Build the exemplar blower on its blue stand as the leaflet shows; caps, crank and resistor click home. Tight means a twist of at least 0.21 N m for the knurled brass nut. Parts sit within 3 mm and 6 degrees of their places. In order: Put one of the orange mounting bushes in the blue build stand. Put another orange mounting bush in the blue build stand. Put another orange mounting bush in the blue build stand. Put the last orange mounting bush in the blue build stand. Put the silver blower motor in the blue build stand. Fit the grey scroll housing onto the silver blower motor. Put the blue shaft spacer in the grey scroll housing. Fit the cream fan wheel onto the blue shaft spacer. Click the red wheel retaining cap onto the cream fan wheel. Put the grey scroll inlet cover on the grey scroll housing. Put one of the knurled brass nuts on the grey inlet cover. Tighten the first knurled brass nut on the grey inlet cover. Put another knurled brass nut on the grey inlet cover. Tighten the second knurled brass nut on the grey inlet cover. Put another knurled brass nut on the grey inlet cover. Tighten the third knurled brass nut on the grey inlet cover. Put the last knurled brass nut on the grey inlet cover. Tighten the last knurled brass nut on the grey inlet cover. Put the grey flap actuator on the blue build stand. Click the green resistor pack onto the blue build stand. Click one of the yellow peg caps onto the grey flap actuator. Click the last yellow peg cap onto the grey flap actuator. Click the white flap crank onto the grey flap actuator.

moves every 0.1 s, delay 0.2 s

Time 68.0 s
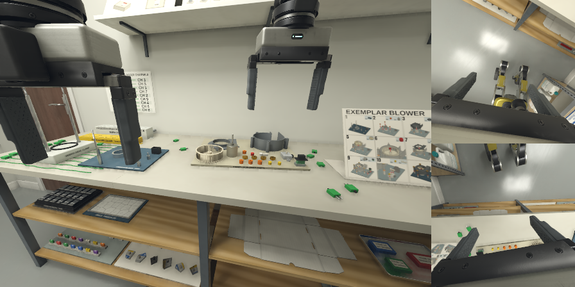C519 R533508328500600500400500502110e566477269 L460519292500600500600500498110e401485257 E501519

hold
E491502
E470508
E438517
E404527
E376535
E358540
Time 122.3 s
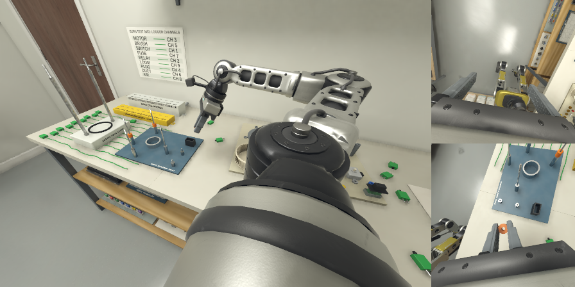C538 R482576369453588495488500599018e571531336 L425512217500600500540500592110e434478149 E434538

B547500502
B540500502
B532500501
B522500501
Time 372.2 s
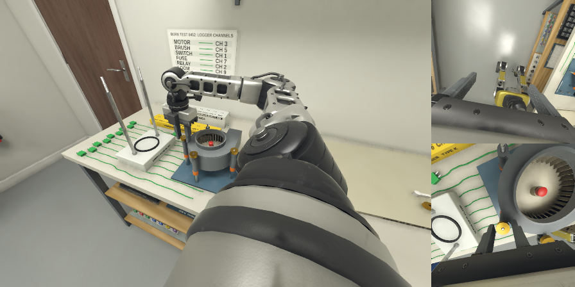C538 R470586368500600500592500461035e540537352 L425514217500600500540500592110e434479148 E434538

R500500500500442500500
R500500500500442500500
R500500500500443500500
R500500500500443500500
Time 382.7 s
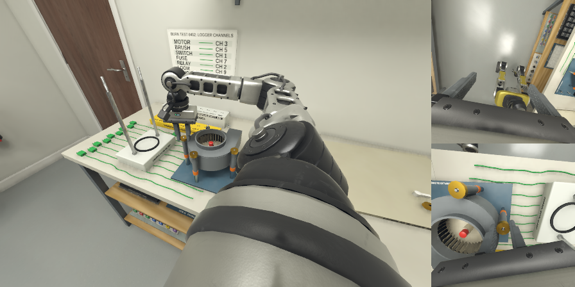C538 R470586368500600500402500520027e540537352 L425514217500600500540500592110e434479148 E434538

R501500500500558500500
R501500500500558500500
R501500500500557500500
R501500500500557500500
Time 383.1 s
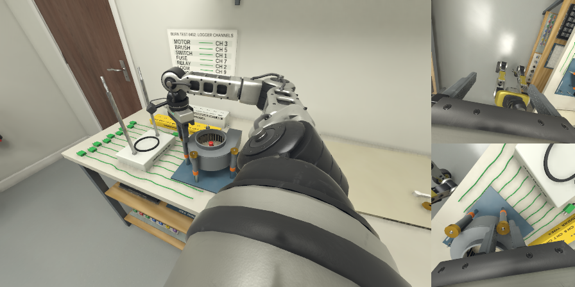C538 R470586368500600500449500586027e540538352 L425514217500600500540500592110e434479148 E434538

R501500500500558500500
R501500499500558500500
R500500500500558500500
R500500500500558500500
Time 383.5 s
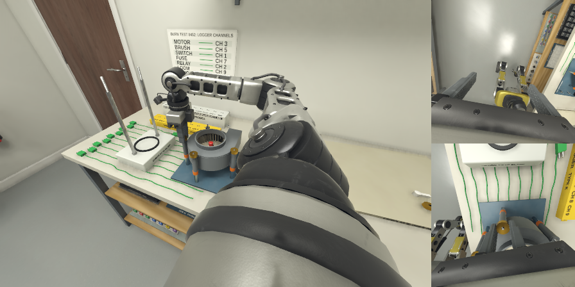C538 R470586368500600500520500598026e540538352 L425514217500600500540500592110e434479148 E434538

R500500500500555500500
R500500500500537500500
hold
hold
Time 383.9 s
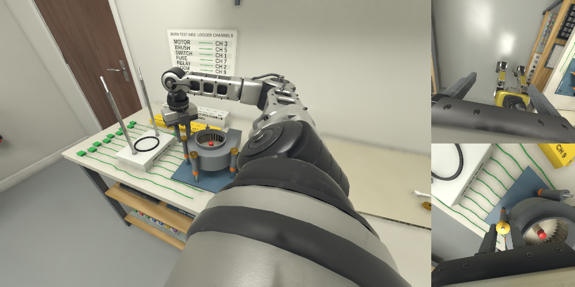C538 R470586368500600500585500553027e540538352 L425514217500600500540500592110e434479148 E434538

hold
R501500500500525500500
R501500500500544500500e500496501
R500500501500534500500
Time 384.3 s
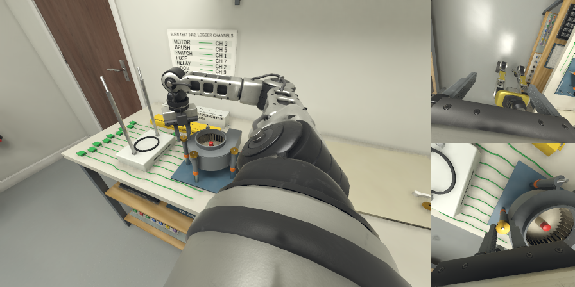C538 R470586368500600500594500534027e540538352 L425514217500600500540500592110e434479148 E434538

R501500501500513500500
hold
hold
R501500501500502500512
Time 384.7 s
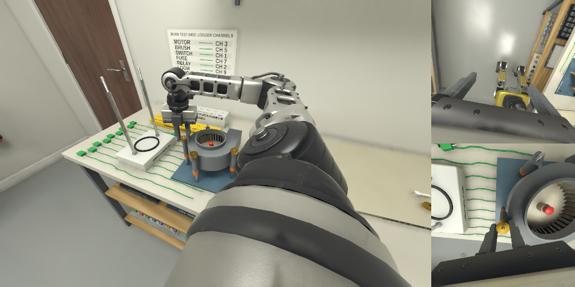C538 R470586368500600500600500493026e540537352 L425514217500600500540500592110e434479148 E434538

hold
hold
hold
R499500499500496500500
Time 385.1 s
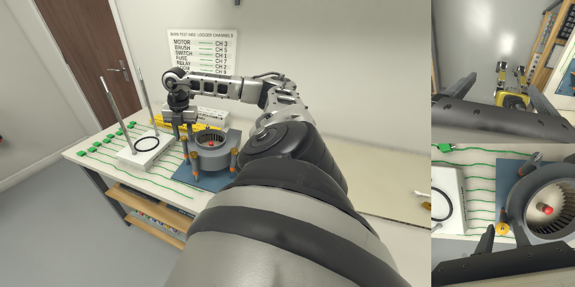C538 R470586368500600500600500492037e541537352 L425514217500600500540500592110e434479148 E434538

R499500499500477500500
R500500500500457500500
R500500500500446500500
R500499500500444500500
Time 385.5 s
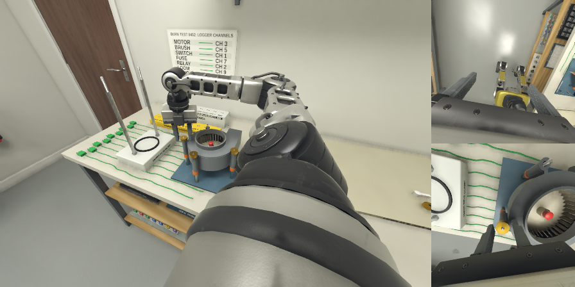C538 R470586368500600500599500513037e540537352 L425514217500600500540500592110e434479148 E434538

R500500500500444500500
R500500500500444500500
R500500500500444500500
R500500500500444500500
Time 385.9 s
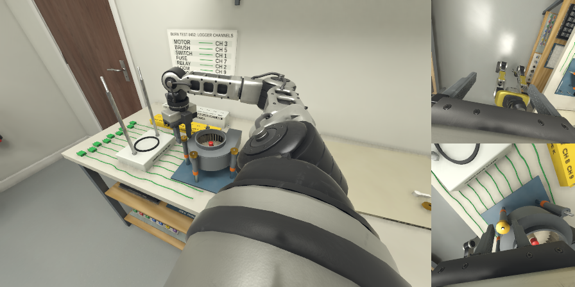C538 R470586368500600500559500581037e540537352 L425514217500600500540500592110e434479148 E434538

R500500500500444500500
R501498500500447500500
R506490501500465500500
R515483502500484500500
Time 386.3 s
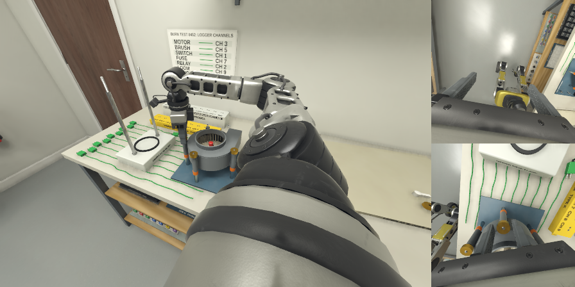C538 R470586368500600500481500598037e540537352 L425514217500600500540500592110e434479148 E434538

R532486505500490500500
R547494507500488500500
R556498508500486500500e544457475
R557498508500485500500
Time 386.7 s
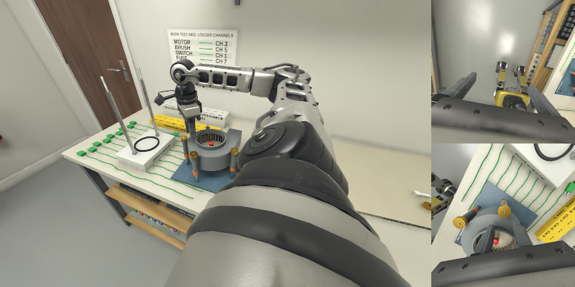C538 R480581370500600500454500589037e547531351 L425514217500600500540500592110e434479148 E434538

R556498508500485500500
R556498508500485500500
R556499509500485500500
R556499509500485500500
